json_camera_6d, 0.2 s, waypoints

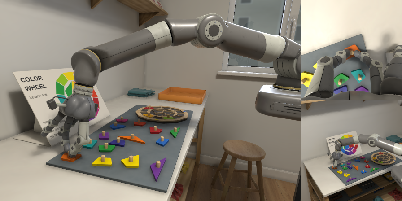R -255 152 618, -23 97 5, -77 -21 60, 9, tips 0 -17 176, 30 123 159, 0 16 178, -30 122 159. Camera 341, 4 -97 -23
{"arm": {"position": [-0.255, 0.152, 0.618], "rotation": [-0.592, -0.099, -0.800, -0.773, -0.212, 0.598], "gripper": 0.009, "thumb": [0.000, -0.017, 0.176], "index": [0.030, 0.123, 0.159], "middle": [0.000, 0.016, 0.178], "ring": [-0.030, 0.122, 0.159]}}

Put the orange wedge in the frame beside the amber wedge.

{"arm": {"position": [-0.255, 0.145, 0.617], "rotation": [-0.592, -0.099, -0.800, -0.773, -0.212, 0.598], "gripper": 0.000, "thumb": [0.000, -0.012, 0.174], "index": [0.030, 0.115, 0.165], "middle": [0.000, 0.009, 0.175], "ring": [-0.030, 0.115, 0.165]}}
